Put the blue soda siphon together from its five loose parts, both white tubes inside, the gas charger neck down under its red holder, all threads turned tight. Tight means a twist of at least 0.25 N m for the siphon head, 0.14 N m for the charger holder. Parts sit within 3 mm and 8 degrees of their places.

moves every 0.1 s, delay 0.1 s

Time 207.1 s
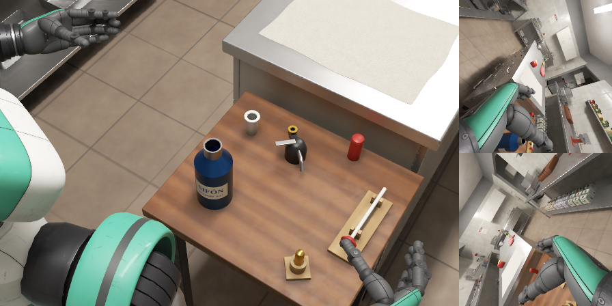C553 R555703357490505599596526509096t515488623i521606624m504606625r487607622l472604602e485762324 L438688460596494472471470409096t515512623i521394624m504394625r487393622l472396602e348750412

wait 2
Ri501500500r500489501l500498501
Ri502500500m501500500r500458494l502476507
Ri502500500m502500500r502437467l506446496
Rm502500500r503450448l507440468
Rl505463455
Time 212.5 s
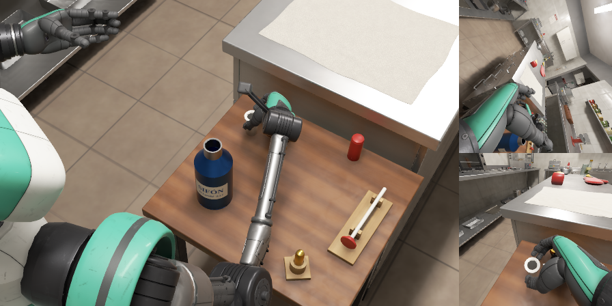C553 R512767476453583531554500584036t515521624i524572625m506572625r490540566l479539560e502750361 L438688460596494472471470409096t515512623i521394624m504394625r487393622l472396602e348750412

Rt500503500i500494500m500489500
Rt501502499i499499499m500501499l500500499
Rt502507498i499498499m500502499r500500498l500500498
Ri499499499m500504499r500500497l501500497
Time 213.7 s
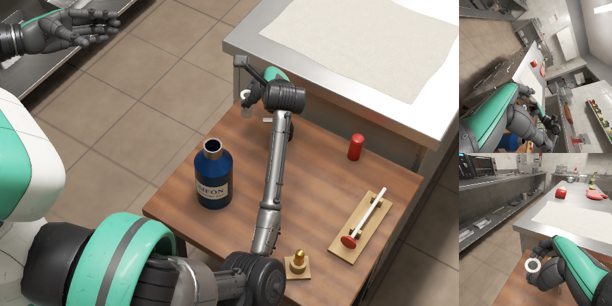C553 R508740469453584526546499589026t514525624i524568625m506565625r490541560l479541554e507746363 L438688460596494472471470409096t515512623i521394624m504394625r487393622l472396602e348750412

R483446463498491498500t501507499i499494499m500498499l500501498
R480452458498491498500t501508499m500497499r499501498
R477463452498491498500
R474477446499491498500t501509498i499493498r500501498l500500499e516496477
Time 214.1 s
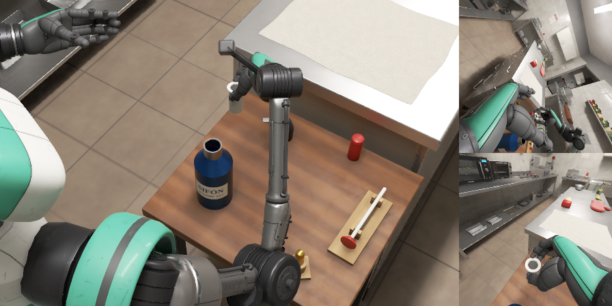C553 R501718452453587518535499594025t515526624i524568626m506564624r490542557l478542552e513740363 L438688460596494472471470409096t515512623i521394624m504394625r487393622l472396602e348750412

R476493449499491498500e523494462
R481507460498493498500e516498463
R488512475498495499500e505504476
R494508489
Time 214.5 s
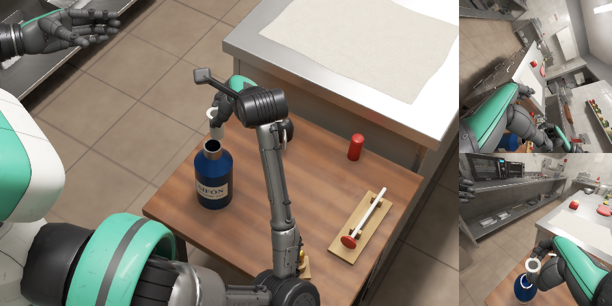C553 R491717433455589512526499597025t515526624i524568625m506564624r490542556l478542551e520739351 L438688460596494472471470409096t515512623i521394624m504394625r487393622l472396602e348750411

Rt501507499i499494499r499501500
Rt501506499m500499500
R500500499r500500501l500500501
hold
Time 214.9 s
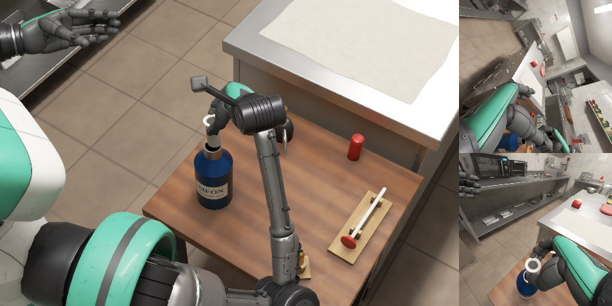C553 R491719432455589511524500597026t514526624i524568625m506564624r490543556l478542551e520740348 L438688460596494472471470409096t515512623i521394624m504394625r487393622l472396602e348750412

hold
hold
R500504500505500502500
R499509500510500503500
R499516499511500503500
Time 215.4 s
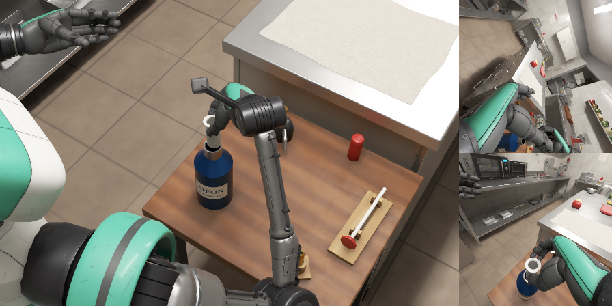C553 R490719432454588513524498597026t514526624i524568626m506564625r490543557l478542552e519742347 L438688460596494472471470409096t515512623i521394624m504394625r487393622l472396602e348750412

R499520499509500502500
R500523499506500501500
R500523499502500501500
R500519500
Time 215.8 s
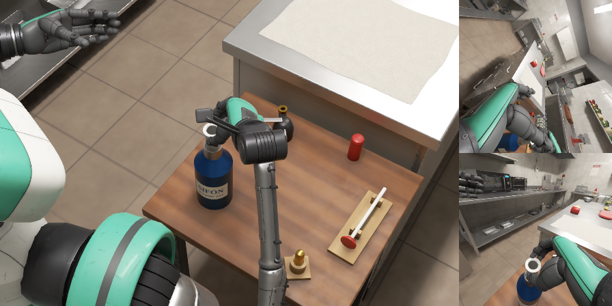C553 R490726432451584524524486596026t514526624i524568626m506564625r490543557l478542552e511750336 L438688460596494472471470409096t515512623i521394624m504394625r487393622l472396602e348750412

R500514500
R500508500
R500503500
hold
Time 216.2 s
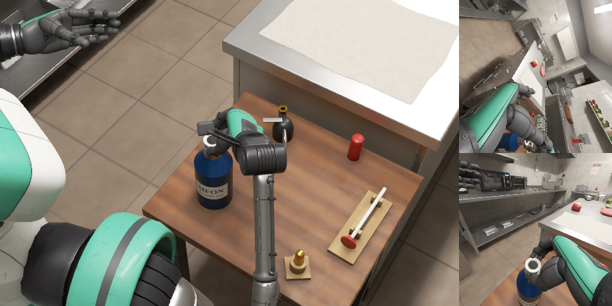C553 R490733432451583524524486596026t514526624i524568626m506564625r490543557l478542552e508752332 L438688460596494472471470409096t515512623i521394624m504394625r487393622l472396602e348750412

hold
hold
R500502500t501503500i500497500m500499500
R500503500t501500500i500499500m500499500
R500503499t500499500i500501500m500501500
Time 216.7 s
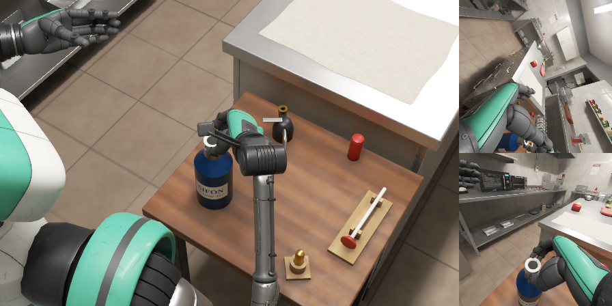C553 R490734432451583525524486596026t515525624i524569626m506565625r490543557l478542552e508752332 L438688460596494472471470409096t515512623i521394624m504394625r487393622l472396602e348750412

R499504499t499498500i500501500m500502500
R499503500t499497500i500502500m500503500
R500501500t499496500i500503499m500503500
R500495500t499490500i500508500m500512501r500499502l500500501
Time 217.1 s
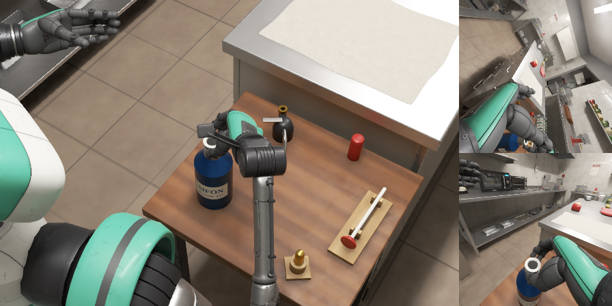C553 R490734432451583525524486596031t515523624i524571626m506567624r490543557l478542552e508752331 L438688460596494472471470409096t515512623i521394624m504394625r487393622l472396602e348750412

R502487500500499499500t499485500i500511500m500519501r500500504l501497503
R512482495498492496500t500489500m500514500r500499504l501497504
R525484489495485494500t500496500m500505500l500499502
R539499483494478491500t501501500r500500502l500500502e523480505
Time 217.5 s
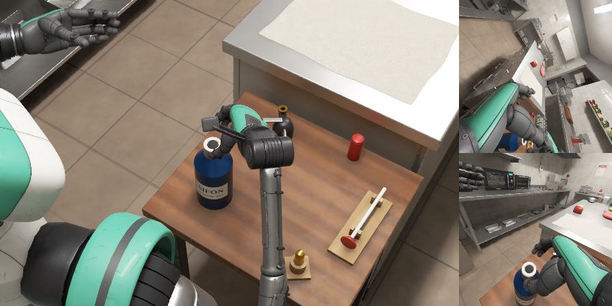C553 R493729430453586519516487598058t514510624i524582626m506584625r490542561l479539555e511750334 L438688460596494472471470409096t515512623i521394624m504394625r487393622l472396602e348751412

R548515478493474489500r500500502e519482497
R551524476494473487500m500499500l501500502e517482493
R551527476496473486500r500500502e516482493
R550528475497473486500r500500502l500500502e518479489
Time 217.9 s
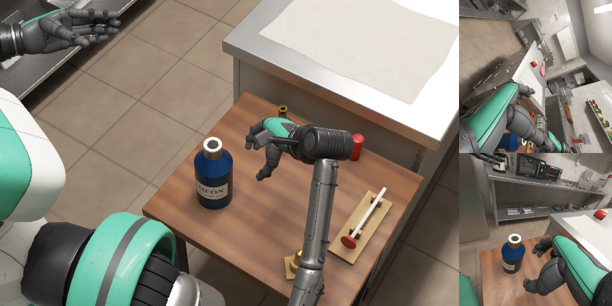C553 R511734422463593498484496599056t515511624i524582626m506583625r490541563l478539557e520742334 L438688460596494472471470409096t515512623i521394624m504394625r487393622l472396602e348750411

R550528475498473486500l500500502e521473485
R550527474499473486500r500499501e517475486
R550527474501473486500r500499501e516473485
R549527473503473485500e512476485
